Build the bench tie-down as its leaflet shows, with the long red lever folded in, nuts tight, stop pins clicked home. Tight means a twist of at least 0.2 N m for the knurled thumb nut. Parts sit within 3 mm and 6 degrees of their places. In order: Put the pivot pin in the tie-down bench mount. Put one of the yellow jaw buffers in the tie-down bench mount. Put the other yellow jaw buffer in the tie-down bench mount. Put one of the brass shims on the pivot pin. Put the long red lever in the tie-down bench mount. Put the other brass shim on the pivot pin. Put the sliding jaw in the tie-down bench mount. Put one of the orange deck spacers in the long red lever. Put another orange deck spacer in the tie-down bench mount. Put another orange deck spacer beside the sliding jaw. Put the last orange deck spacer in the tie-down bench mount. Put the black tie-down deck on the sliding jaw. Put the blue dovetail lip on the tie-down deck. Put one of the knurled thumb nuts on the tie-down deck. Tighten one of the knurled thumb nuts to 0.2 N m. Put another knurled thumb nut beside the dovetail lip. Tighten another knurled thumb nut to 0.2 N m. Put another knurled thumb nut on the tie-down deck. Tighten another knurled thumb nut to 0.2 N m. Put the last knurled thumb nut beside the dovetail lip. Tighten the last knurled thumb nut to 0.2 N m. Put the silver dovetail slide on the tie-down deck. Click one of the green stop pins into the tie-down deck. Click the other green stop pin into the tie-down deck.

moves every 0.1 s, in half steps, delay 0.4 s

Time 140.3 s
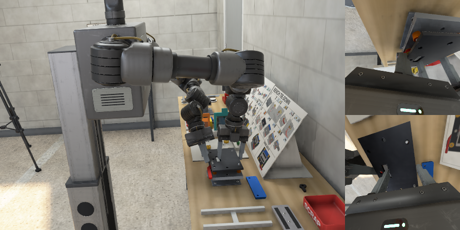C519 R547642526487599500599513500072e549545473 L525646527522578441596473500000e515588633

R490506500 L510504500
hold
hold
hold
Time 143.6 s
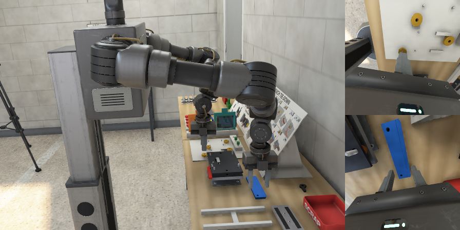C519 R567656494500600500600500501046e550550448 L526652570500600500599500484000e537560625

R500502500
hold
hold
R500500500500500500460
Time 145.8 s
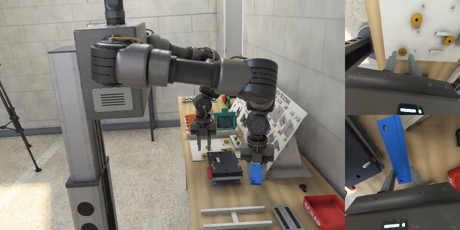C519 R565647499500600500595500470040e550547448 L526652570500600500599500484031e537561625

R486484534500576500500e503486530
R486490534500574500500e501492531
R486496536500574500500e499492531
R487500534500574500500e498504535
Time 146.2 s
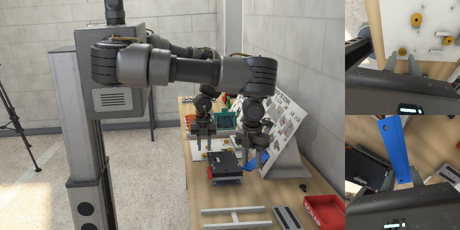C519 R562639505500600500567500426040e551546451 L526652570500600500599500484031e537560625

R487500534500576500500e498502535
R486498534500576500500e498498533
R485498532500574498500e497502531
R486498534500574498500e496502534
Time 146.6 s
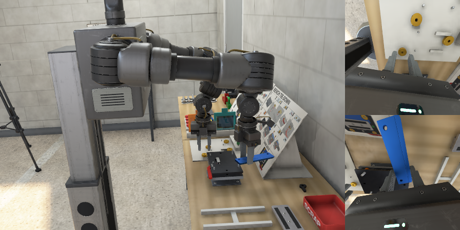C519 R560638512500600500522500402040e551544457 L526652570500600500599500484031e537560625

R486500534500576500500e496502534
R486500534502576500500e496504534
R486500534502574500500e496498534
R486498534500574500500e494498536
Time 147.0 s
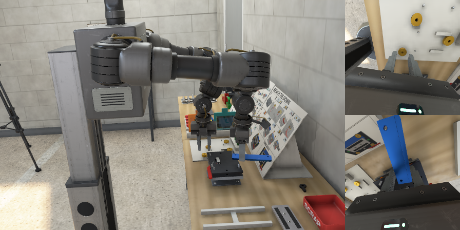C519 R557638519500600500470500405040e550544464 L526652570500600500599500484031e537560625

R486498534500576500500e493506532
R486498534500576500500e493502530
R486498534500574500500e492502535
R489498529500566500500e492506527
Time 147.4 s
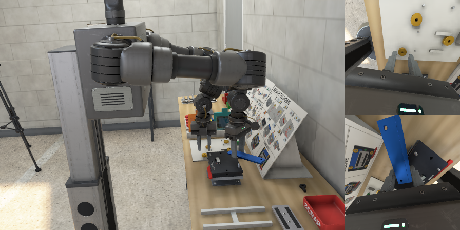C519 R554638526500600500427500432040e549545470 L526652570500600500599500484031e537560625

R490500525500554500500e493502522
R493504514500534500500e496496517
R497504507500516500500e497494515
R498504500
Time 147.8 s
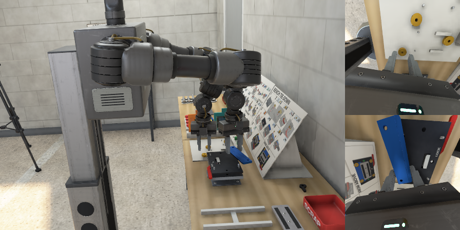C519 R551638533500600500403500478040e548545477 L526652570500600500599500484031e537560625

R500500500500502500500
hold
hold
hold
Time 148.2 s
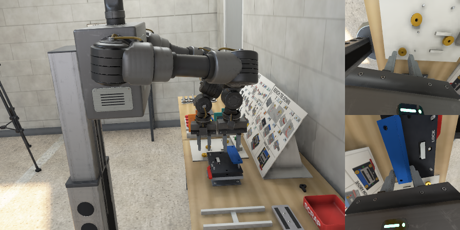C519 R550639536500600500400500498040e547545480 L526652570500600500599500484031e537560625

R498502500
R498504499
R500508498
R500508498
R500510500
R500508500
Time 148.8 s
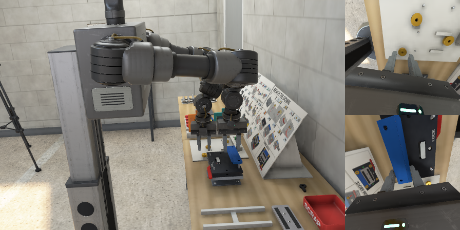C519 R550639536500600500400500499040e547545481 L526652570500600500599500484031e537560625

R500510500
R500510500
R500510500
R500508500
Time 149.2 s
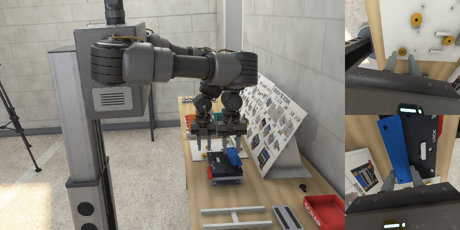C519 R550641536500600500400500499040e547547481 L526652570500600500599500484031e537560625

R500508500
R500510500
R500508500
hold
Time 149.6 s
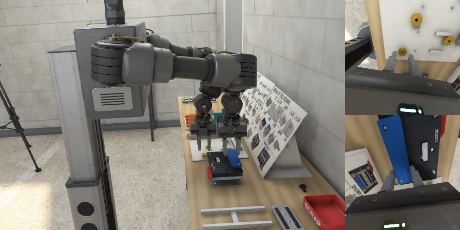C519 R550643536500600500400500499040e546548481 L526652570500600500599500484031e537560625

R500498500
hold
hold
hold
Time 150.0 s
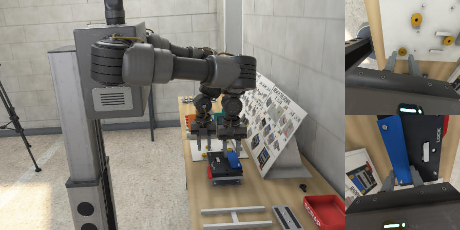C519 R550645536500600500400500499040e546549481 L526652570500600500599500484031e537560625

hold
hold
R500500498500500500510
R498500499500500500507
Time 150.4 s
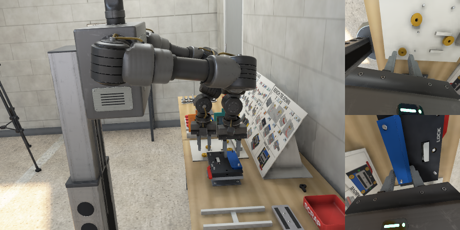C519 R550645536500600500400500499040e546549481 L526652570500600500599500484031e537560625

hold
R500500500
R500494498
R501480494
R500470473
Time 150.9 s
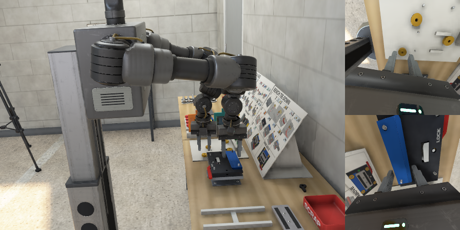C519 R550645536500600500400500499046e546549481 L526652570500600500599500484031e537560625

R499476428
R498490387
R499498365500498500500
R500498360e510490370
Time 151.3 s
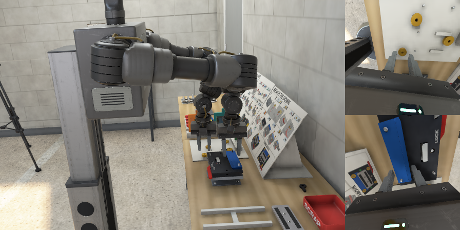C519 R550642535500600500400500499047e546548480 L526652570500600500599500484031e537560625

R500498360e502484368
R497498365e492486370
R497500365e482490373
R498500363e473486369
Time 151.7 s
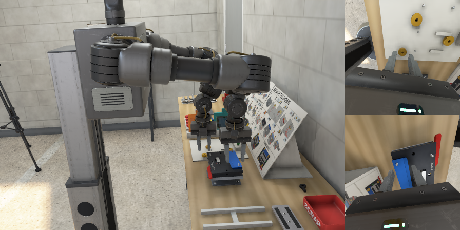C519 R550640513501600500400501498047e550546461 L526652570500600500599500484031e537560625

R500500362500498500500
R499500365
R498498371
R497498385
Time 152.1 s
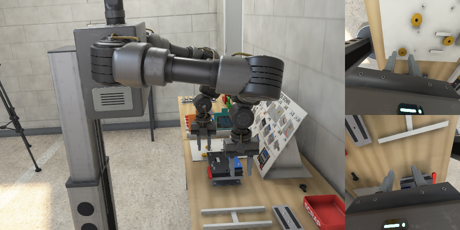C519 R550640486501600500400501498047e549544435 L526652570500600500599500484031e537560625

R499498416
R498500449
R501500477
hold
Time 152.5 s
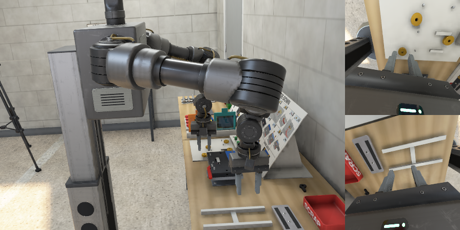C519 R550640459501600501400501497047e540541409 L526652570500600500599500484031e537560625

hold
hold
L500508500
L500516502
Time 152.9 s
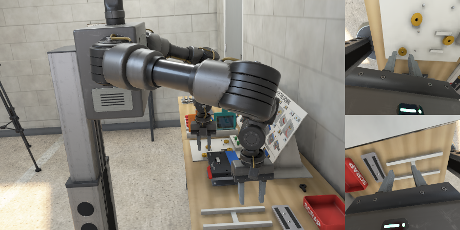C519 R549640449501600500400501497047e534540399 L526652570500600500599500484031e537560625

L499526502
L499528502
L498526500
L500516500
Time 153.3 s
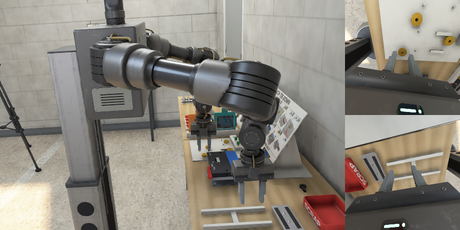C519 R549639449501600500400501497047e534540399 L526653570500600500599500484031e537561625

L500508500
hold
hold
hold
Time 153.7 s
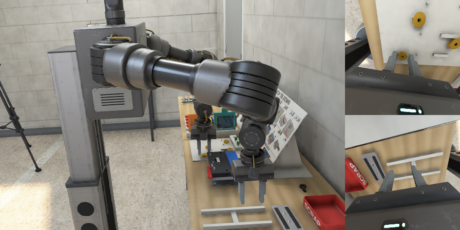C519 R550639450501600500400501497047e534540399 L526658571500600500599500484031e535564626

L500500500500500500469
hold
hold
hold
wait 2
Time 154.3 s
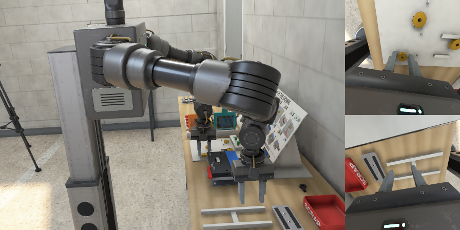C519 R550639450501600500400501497047e534540399 L526659571500600500599500484031e535565626

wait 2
L501482494500494500500
L502464483500484500500e519474483
L503444462500464500500e540450453
L507436441500444500500e556428425
L508434430500434502500e555426411
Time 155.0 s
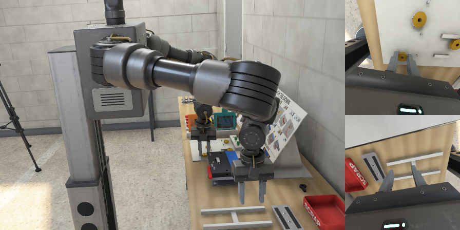C519 R549639450501600500400501497047e534540399 L526659571500600500599500484023e535565626

L510438428500430502500e546426407
L508452428500430502500e534442412
L506468431500432500500e524462420
L506486439500438500500
